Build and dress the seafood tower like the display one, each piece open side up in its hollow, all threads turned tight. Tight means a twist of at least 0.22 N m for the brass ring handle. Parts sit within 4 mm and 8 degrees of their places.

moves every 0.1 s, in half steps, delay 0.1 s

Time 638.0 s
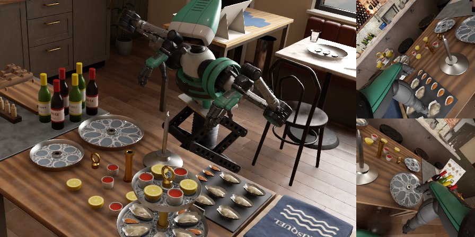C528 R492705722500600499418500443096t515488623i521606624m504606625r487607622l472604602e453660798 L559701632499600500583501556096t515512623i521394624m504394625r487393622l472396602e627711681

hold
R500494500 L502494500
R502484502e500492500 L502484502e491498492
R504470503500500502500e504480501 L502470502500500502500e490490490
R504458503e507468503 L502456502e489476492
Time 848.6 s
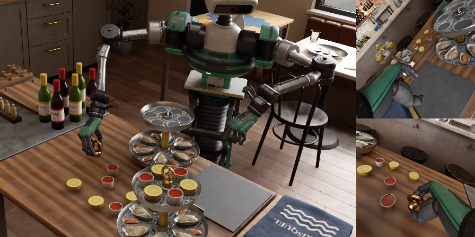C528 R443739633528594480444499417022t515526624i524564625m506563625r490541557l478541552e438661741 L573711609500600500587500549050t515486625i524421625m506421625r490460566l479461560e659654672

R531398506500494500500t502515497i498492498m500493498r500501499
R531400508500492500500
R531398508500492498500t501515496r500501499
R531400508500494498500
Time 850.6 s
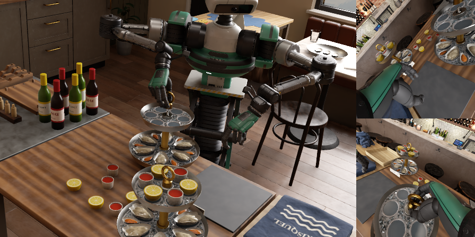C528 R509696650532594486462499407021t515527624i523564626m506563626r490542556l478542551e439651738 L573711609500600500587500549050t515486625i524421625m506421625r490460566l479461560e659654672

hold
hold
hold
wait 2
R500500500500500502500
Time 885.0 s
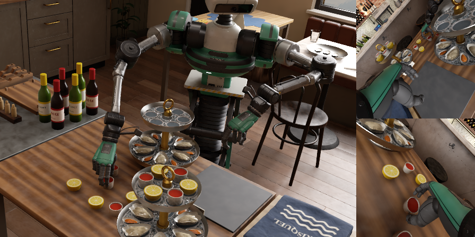C528 R458756600500600499482499402058t515510624i523583626m506584625r490540566l479539560e463669700 L573711609500600500587500549050t515486625i524421625m506421625r490460566l479461560e659654672

R500512500
R500506500
hold
hold
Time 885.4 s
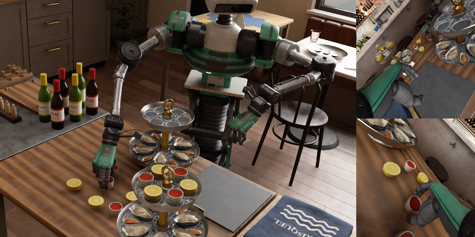C528 R458757600500600498482498402058t515510624i523583626m506584625r490540566l479539560e464670700 L573711609500600500587500549050t515486625i524421625m506421625r490460566l479461560e659654672

hold
Rt500507500i500495500m500495500
hold
Ri500495500m500495500
Rt500504500i500495500m500495500
Rt500504500i500495500m500495500
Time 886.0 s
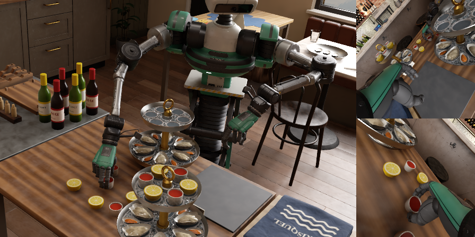C528 R458757600500600498482498402046t515517624i523578626m506578625r490540566l479539560e464670700 L573711609500600500587500549050t515486625i524421625m506421625r490460566l479461560e659654672

Ri500495500m500495500
Rt500499500i500499500m500499500
Rt500504499i500498499l500500499
Rt500509498i500497499m500498499r500500498l500500498
Rt500513498i500495499m500495499r500500497l501500497
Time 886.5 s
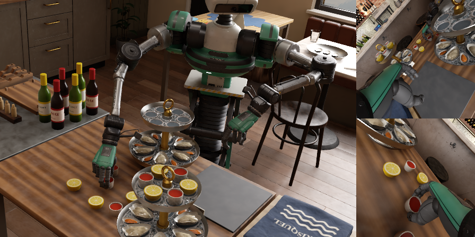C528 R458757600500600498482498402041t515519624i524574625m506575625r490540565l478539559e464670700 L573711609500600500587500549050t515486625i524421625m506421625r490460566l479461560e659654672

Rt501511498r500500497
Ri499493499m500494498r500500497l501501497
Rr500500497
Rr500500497l500500498
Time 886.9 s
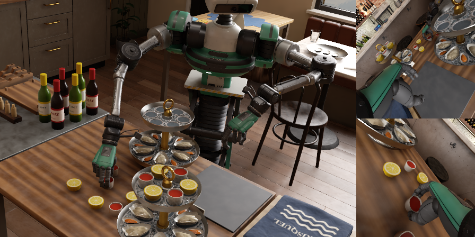C528 R458757600500600498482498402039t515520624i524574625m506574625r490540562l479540556e464670700 L573711609500600500587500549050t515486625i524421625m506421625r490460566l479461560e659654672

Rm500495499r500500497l500500498
R500486500
R502464502t501511498r500501497l500501498
R503438507
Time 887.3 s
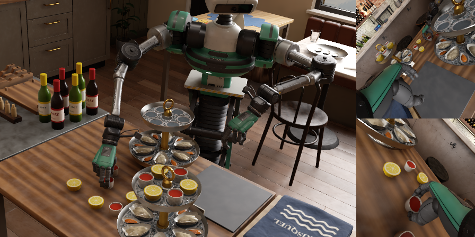C528 R458756600500600498482498402039t516519624i524573625m506574625r490540559l479540553e462668700 L573711609500600500587500549050t515486625i524421625m506421625r490460566l479461560e659654672

R506414513
R511400518r500501499l500501499e465426526
R514394521e468428530
R516392523502498498500
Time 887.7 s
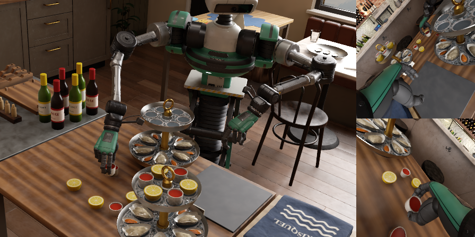C528 R460735604500600498482498402039t516519624i524573625m506574625r490541557l478542552e455653706 L573711609500600500587500549050t515486625i524421625m506421625r490460566l479461560e659654672

R516390523r499502499l500500499
R516392523
R516392523502498500500
R519394528
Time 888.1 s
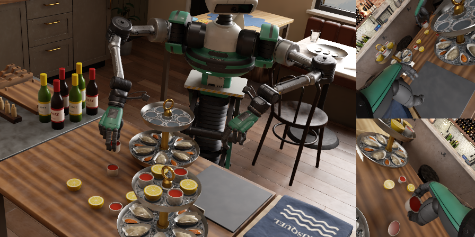C528 R463715608500600498483498402039t516519624i524573625m506574625r490543556l478542551e450643714 L573711609500600500587500549050t515486625i524421625m506421625r490460566l479461560e659654672

R525398537502498500500
R535414551
R546432568500496498500e480472553
R556456580
